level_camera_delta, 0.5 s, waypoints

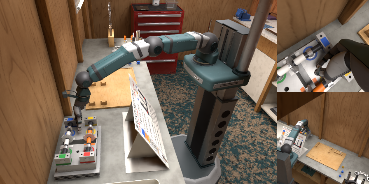R -275 716 720, 8 78 -63, -41 60 69, 4, tips 15 33 125, 16 59 124, 7 45 63. Base. Camera 846, 1 58 81, 100 -2 0

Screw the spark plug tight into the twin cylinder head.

R508500498493574485496t505535483i505475488m500500500 B500500499
